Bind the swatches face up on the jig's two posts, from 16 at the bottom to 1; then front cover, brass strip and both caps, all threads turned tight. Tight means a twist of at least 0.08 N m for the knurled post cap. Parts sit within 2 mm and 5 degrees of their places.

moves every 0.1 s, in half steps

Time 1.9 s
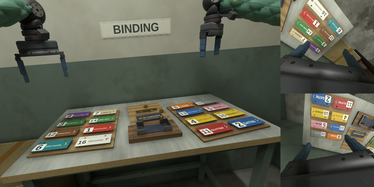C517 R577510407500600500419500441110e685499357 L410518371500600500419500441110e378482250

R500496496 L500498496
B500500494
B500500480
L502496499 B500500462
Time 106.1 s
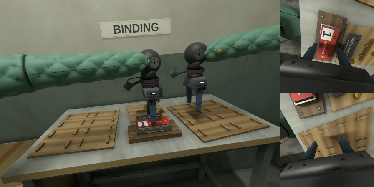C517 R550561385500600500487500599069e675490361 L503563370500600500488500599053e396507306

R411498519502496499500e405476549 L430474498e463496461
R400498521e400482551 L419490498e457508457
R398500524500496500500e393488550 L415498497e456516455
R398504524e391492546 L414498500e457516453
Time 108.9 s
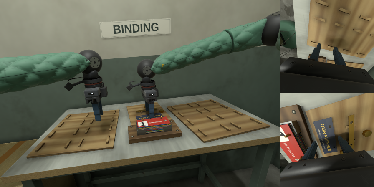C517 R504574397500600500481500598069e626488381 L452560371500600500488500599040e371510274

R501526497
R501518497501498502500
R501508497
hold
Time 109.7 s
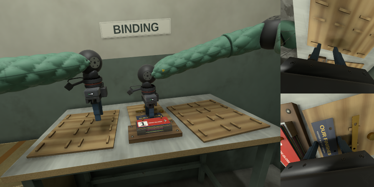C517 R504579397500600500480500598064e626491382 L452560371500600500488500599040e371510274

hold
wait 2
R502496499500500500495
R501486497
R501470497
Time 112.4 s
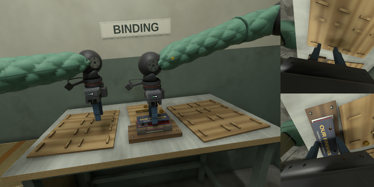C517 R506567369500600500489500599055e628479377 L452560371500600500488500599040e371510274

R502508499
R502506499
R499502498500500500510
hold
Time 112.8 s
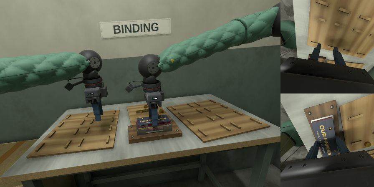C517 R506568369500600500489500599055e628480378 L452560371500600500488500599040e371510274

R502498499
hold
R502494499
R502482499
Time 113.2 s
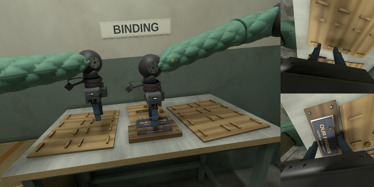C517 R506568369500600500489500599065e628480378 L452560371500600500488500599040e371510274

R501472504500500500469
R498466522500498500500
R494468545
R494480571500496500500e491510506
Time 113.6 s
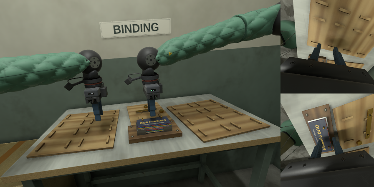C517 R505562376500600500487500599034e629479377 L452560371500600500488500599040e371510274

R493494589e487518510
R490508594500496500500e481528516
R490518592500496500500e475532519
R491526590503496501500
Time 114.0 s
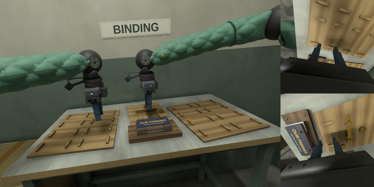C517 R503564397500600499484501599034e626483379 L452560371500600500488500599040e371510274

R492530587503494501500
R491526579
R493524568500496500500
R494516550502496499500
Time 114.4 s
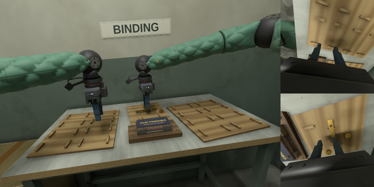C517 R501571413500600499481501598034e622489382 L452560371500600500488500599040e371510274

R497510536503496501500e478518509
R499504520e481512507
R502500510500498500500
R501498502
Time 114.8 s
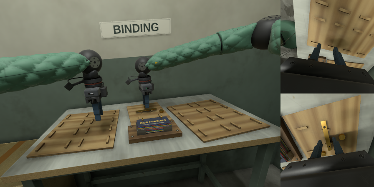C517 R501572417500600500479500598034e621490383 L452560371500600500488500599040e371510274

hold
hold
hold
R501510497
R501522497
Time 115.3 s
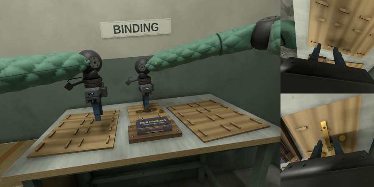C517 R501574417500600500479500598034e620491383 L452560371500600500488500599040e371510274

R501528497500502500500
R501524497
R501516497
R501508497501502502500
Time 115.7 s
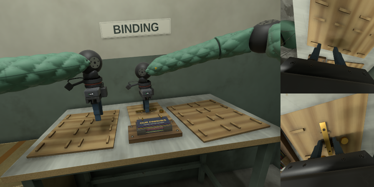C517 R500578417500600500480500598034e620494384 L452560371500600500488500599040e371510274

hold
R504498499
hold
R502498499500500500476
hold
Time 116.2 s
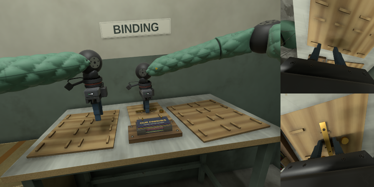C517 R501579417500600500481500598034e620494384 L452560371500600500488500599040e371510274

hold
hold
hold
hold
R501490497500500500495
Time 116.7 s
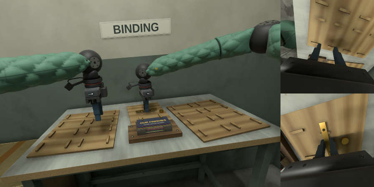C517 R501579417500600500481500598015e620494384 L452560371500600500488500599040e371510274

R501478497500500500504
R503464486
R504456468e498482494
R508452449500502500500e503478492
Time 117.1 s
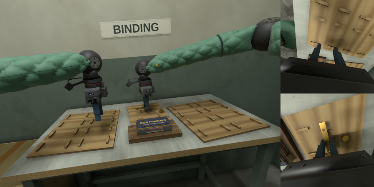C517 R501573414500600500481500598015e621491383 L452560371500600500488500599040e371510274

R509454432500504500500e509476490
R512460422500504500500
R510464418500504500500
R511468416
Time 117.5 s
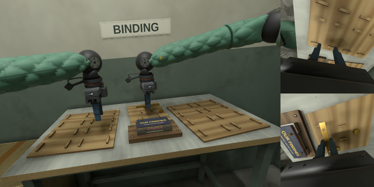C517 R503566401500600501483499599015e626484380 L452560371500600500488500599040e371510274

R511474414499504498500e503482492
R511484416e502486495
R509494421498504501500e501492497
R509502436498504501500e498498501
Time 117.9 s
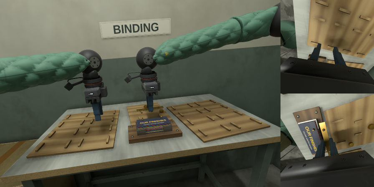C517 R505562381500600500486500599015e628480377 L452560371500600500488500599040e371510274

R507506452500504500500e494502502
R504506468e491506504
R504504483500502500500e493508505
R503500492e493508505
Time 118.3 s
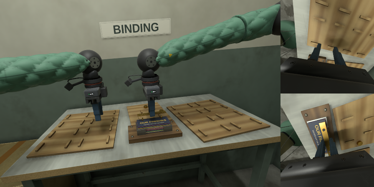C517 R505564374500600501488499599015e629479377 L452560371500600500488500599040e371510274

hold
R501498497
hold
hold
R502502499
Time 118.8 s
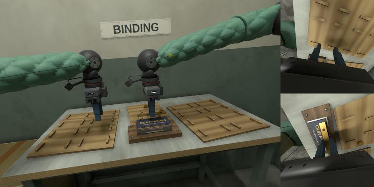C517 R505564374500600501488500599015e628479377 L452560371500600500488500599040e371510274

R502506499
R501508497
R501508497
R502508499
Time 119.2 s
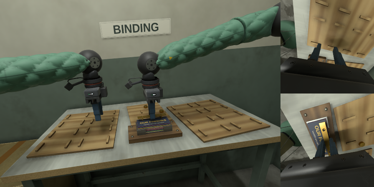C517 R505566374500600500488500599015e628480378 L452560371500600500488500599040e371510274

R502506499
R502504499
R501502497500500500510
hold
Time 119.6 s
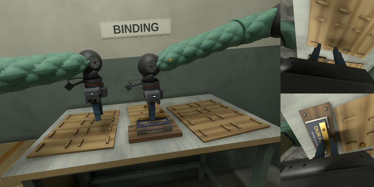C517 R505568374500600500488500599025e628481378 L452560371500600500488500599040e371510274

hold
hold
R502496499 L504498500502496499500
R502484499 L511500511502478499500
R506472500500500500509 L522502523500454500500
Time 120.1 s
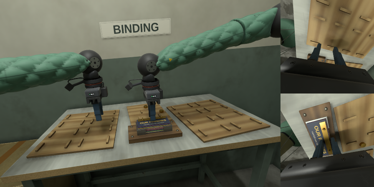C517 R505567374500600500488500599025e628481378 L453561372500600501482500598040e371510275

R527466504 L536504542498430501500e533496556
R555472508 L547506552500416500500e544490566
R581482513e575510483 L554506560500408500500e551492572
R597492515e591518479 L553508563500408500500e552496572
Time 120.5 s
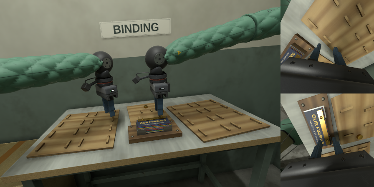C517 R515562376500600500488500599034e639480374 L461563382500600500431500572040e379508287

R605494516e598526476 L551508563500408500500e554498571
R608496517e602532470 L551508562501406502500e554496571
R611498518e602534465 L552508561501406502500e560498569
R608496517e597536461 L552508561502408499500e560500564
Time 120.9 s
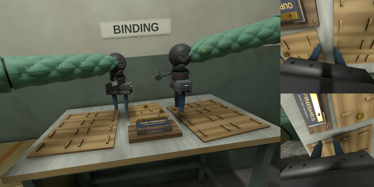C517 R538561379500600500488500599034e662485367 L472565396500600499401500513040e390505300

R595494516500500500500e585534464 L551508562502406499500e564504563
R575496511e563530470 L548508560502408499500e563502561
R555496508 L548510560502406499500e568502561
R536496505 L548508560502408499500e572504562
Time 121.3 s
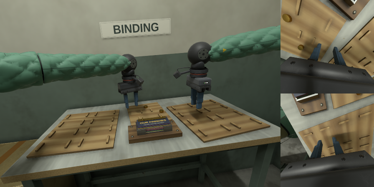C517 R555561383499600500488500599034e679491358 L483567410500600500415500447040e403504312

R520496501 L548508560500408500500e576506560
R511496500 L551508562502406499500e577508557
L549506558502408499500e577506553
L545506553502408499500e576506549
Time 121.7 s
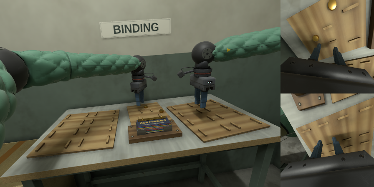C517 R559561383500600500488500599034e682492357 L494570423500600500468500405040e418503322

R499496496 L534504542503412501500e563508539
L522502528501422502500e551506529
L512500514500442500500
L507498506502466499500
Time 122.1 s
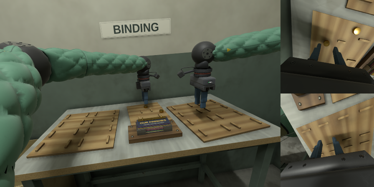C517 R559561383500600500488500599034e681492357 L500571430500600499523499403040e427502327

L503496501502486499500
hold
L499496498
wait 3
R497498497 L499496496
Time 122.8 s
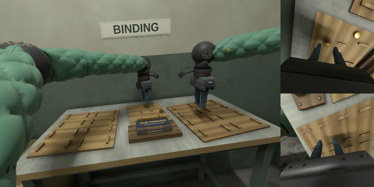C517 R559561383500600500488500599034e681492357 L501571431500600500529500404040e427502327

R496496495 L496496495
hold
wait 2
R499498498
hold
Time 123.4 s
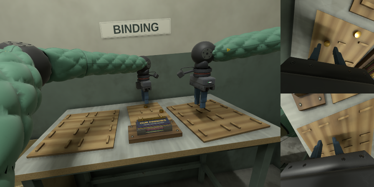C517 R558561383500600500488500599034e681492357 L500571431500600500529500404040e427502327

hold
hold
L499506498
L500516500
L500520500
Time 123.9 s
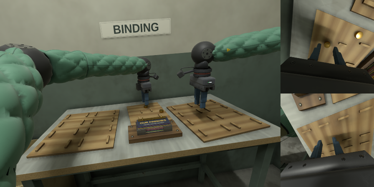C517 R558561383500600500488500599034e681492357 L500573431500600500529500404040e427503328

L500520500
L501520497
L500518496
L499512496
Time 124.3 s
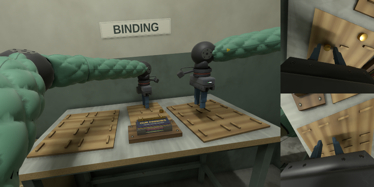C517 R558561383500600500488500599034e681492357 L500578431500600500529500404040e427506328

L499506498
hold
hold
L499496496500500500476
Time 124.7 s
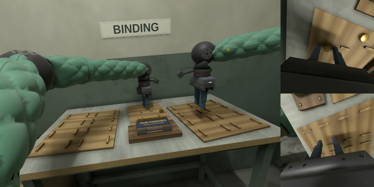C517 R558561383500600500488500599034e681492357 L500579431500600500529500404040e427506328

hold
hold
L499498498
L499496498
L499484496e510500504
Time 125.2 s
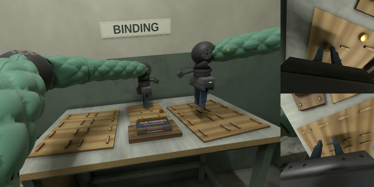C517 R558561383500600500488500599034e681492357 L500579431500600500529500404023e427506328

L499472492e510490503
L498462475500502500500
L497458454500506500500
L491460430500508500500
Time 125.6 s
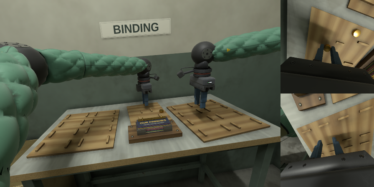C517 R558561383500600500488500599034e681492357 L500574428500600500528500404023e424501325

L491462413500510500500
L490466405500510500500e450480462
L491468402499510498500e451478459
L493470402497510499500
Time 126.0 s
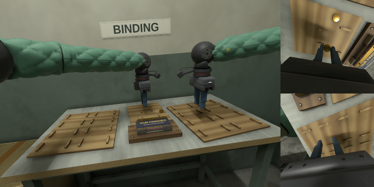C517 R558561383500600500488500599034e681492357 L498566410500600501521501402023e411495316

L493472402498510501500
L491474402498510501500
L491478402500512500500e458490459
L492488411499512498500e464494465
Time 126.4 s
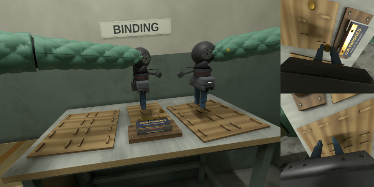C517 R558561383500600500488500599034e681492357 L497561387500600501512501401023e401491305

L494496421497510499500
L495504439498510501500
L496506458500510500500
L497504477
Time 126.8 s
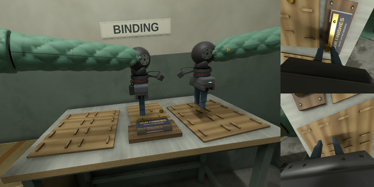C517 R558561383500600500488500599034e681492357 L496561374500600501505501400023e395490299

L498502486
L500498494498502501500
L499498496
L499498498500500500500
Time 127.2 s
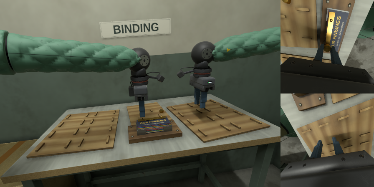C517 R558561383500600500488500599034e681492357 L496562373500600500503500400023e394490299

hold
hold
L497500497
L497504497
L499508498
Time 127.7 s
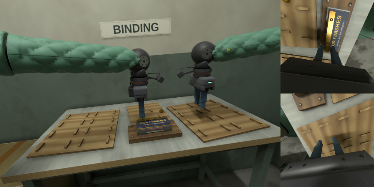C517 R558561383500600500488500599034e681492357 L495562373500600500503500400023e394491299

L499508498
L499508498
R497496499500496500500 L499506498
R488500507500478500500 L499506498
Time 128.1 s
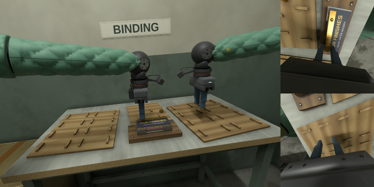C517 R558561383500600500487500599034e681492357 L495565373500600500503500400023e394492299

R473504517500454500500 L499504496500506500500
R456508530500432500500e448500538 L499504496500532500500e503514507
R447512539502416499500e437500542 L499504496500564500500
R442514543502412499500e432504545 L499504498500592500500
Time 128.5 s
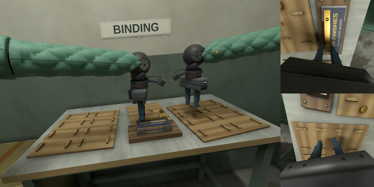C517 R550563389500600500445500583034e673492363 L495565373500600500480500402023e394493300

R442512543500412500500e435512543 L499504498500608500500
R445510541500414500500e437514541 L499504498500614500500
R447512539500414500500e436514539 L501504497500612500500
R447512539501416502500e439516535 L501504497500610500500
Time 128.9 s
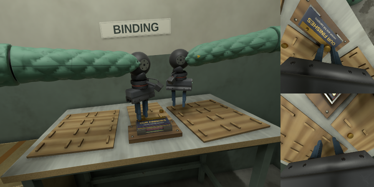C517 R540566398500600500409501541034e660494371 L495565373500600500422500438023e393499301

R447512539501418502500e439522535 L501504497500610500500
R447512541502416499500e436520534 L501504497500614500500
R447510539502416499500e435520532 L501504497499612498500
R451510535502420499500e440520528 L501504497499610498500
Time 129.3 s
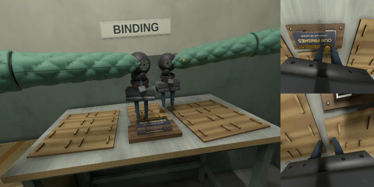C517 R527570408500600500404500473034e649497377 L495565373500600500403500523023e392504301

R463506526501422502500e455522522 L501502497500612500500
R476502516501432502500 L501502497500610500500
R487500510500452500500 L501502497500612500500e499530507
R491500504502470499500 L501502497500614500500
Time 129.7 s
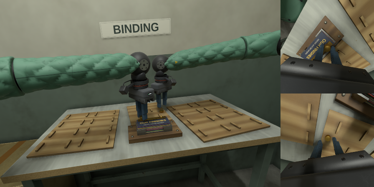C517 R521571412500600499427500432034e643500380 L495565373500600500449500586023e391508302

R494496500502486499500 L501502497500612500500e501528508
L501502497500612500500
L500502496500610500500e497526503
L500502496499610498500
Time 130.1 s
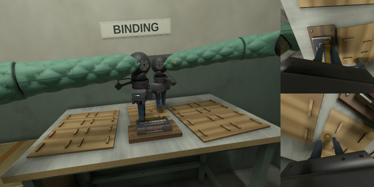C517 R521571413500600500432500427034e642500380 L495565373499600500528500596023e391512303

L500502496499610498500e500526504
L499502496500610500500
L499502496500614500500e500524504
L499502496500612500500
